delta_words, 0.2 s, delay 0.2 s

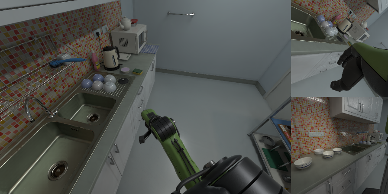R 9 532 365, 0 97 24, -38 -22 90, 50, tips 15 14 125, 21 79 125, 4 79 125, -12 80 122. Base. Head -29 43. Camera 702, 0 68 73, 100 0 0

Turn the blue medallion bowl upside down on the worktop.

R left 1 up 1 near 1 tipaway 0 open 1t500500500i500500500m500500500r500500500 B500500583
